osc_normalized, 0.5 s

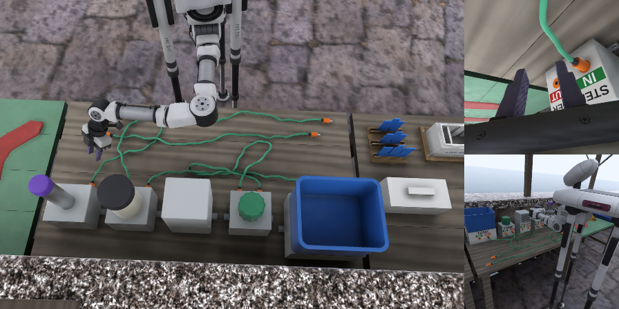R 547 -530 912, 28 -42 -86, 84 54 1, 34. Base. Camera 1189 -168 2139, -38 12 -92, 26 97 2

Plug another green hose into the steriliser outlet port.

[-0.254, 0.121, -0.030, 0.004, 0.000, -0.586, 0.38, 0.000, 0.000, 0.000]
